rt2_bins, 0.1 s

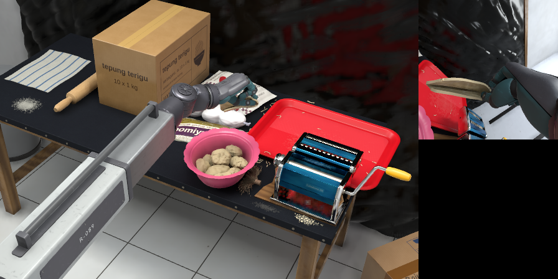R 715 536 799, 74 -5 -67, 62 45 65, 0, tips 17 42 122, 17 58 122, 6 33 71, -8 29 64, -17 31 56. Camera 210 -655 1632, 25 76 -60, 96 -29 2

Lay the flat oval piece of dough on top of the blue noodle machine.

0 143 120 130 129 128 127 255 128 128 128 128 128 128 128 128 128 128 128 128 128 128 128
